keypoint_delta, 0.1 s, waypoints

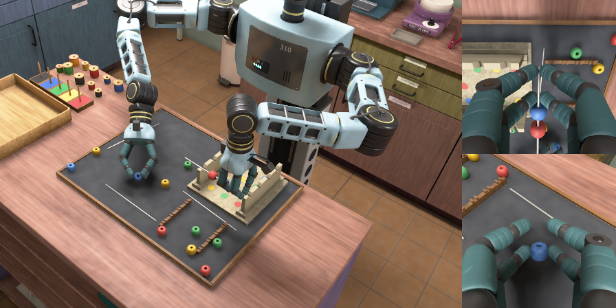R -180 892 890, 3 62 -79, -100 0 -4, 16, tips 19 -16 131, 19 16 131, -19 18 132, -19 -17 131. L 79 807 769, 4 100 -3, -61 0 -79, 0, tips 19 8 131, 19 -8 131, -19 -8 131, -19 7 131. Base. Camera 949, 5 67 74, 100 -8 0

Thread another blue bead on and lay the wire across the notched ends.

R499525521508451471499452470t500500500i500500500m500495498r500505499 L500500500t500497498i500506497m500505498r500494498 B501500500
